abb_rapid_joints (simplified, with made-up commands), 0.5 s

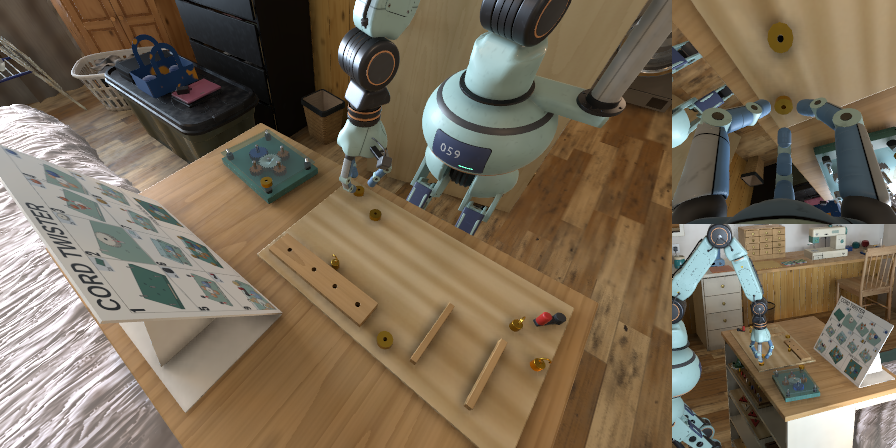R joints 17 23 129 7 19 35, 336 -110 852, 1 -1 -100, 53 -85 1, 36, tips 0 -26 146, 22 13 147, -22 13 147. Torso joints 270. Base. Camera 741 173 1306, -47 -42 -78, -64 76 -2
MoveAbsJ [16.8,23.1,129.3,6.6,19.3,35.4], v10, fine, tool0;
g_MoveTo 35.7;
Set_thumb [0.0,-26.1,146.5];
Set_index [22.2,12.6,146.7];
Set_middle [-22.2,13.5,146.7];
Set_torso [270.0];
Set_base [0.0,0.0,0.0];

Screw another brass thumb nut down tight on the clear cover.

MoveAbsJ [16.7,27.6,129.1,8.5,15.2,26.4], v60, fine, tool0;
g_MoveTo 35.8;
Set_thumb [0.0,-25.8,146.5];
Set_index [22.3,12.3,146.8];
Set_middle [-22.1,13.5,146.8];
